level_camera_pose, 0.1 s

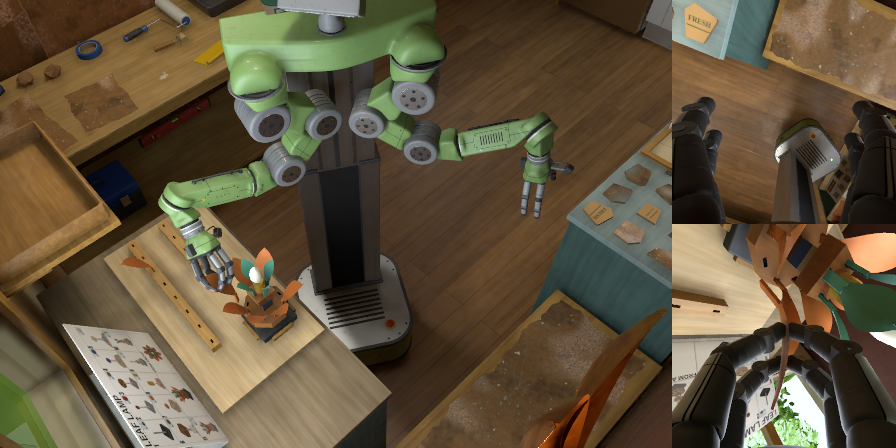R -389 1323 811, 39 68 -62, 84 -54 -6, 0, tips 19 -4 146, 18 9 146, -18 7 145, -18 -6 145. L 503 1330 1084, 20 98 -5, -48 6 -88, 126, tips 18 74 147, 18 -74 147, -18 -74 147, -18 74 147. Base. Camera 1540, -5 80 60, 100 6 0
R403831453539568438584446494000t500500500i500500500m500500500r500500500 L626833521520598495452506412126t500500500i500500500m500500500r500500500 B500500500

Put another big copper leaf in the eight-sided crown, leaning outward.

R408834455537568437584446491001t499515492i500476487m500480490r500519490 L626833521520598495452505412126
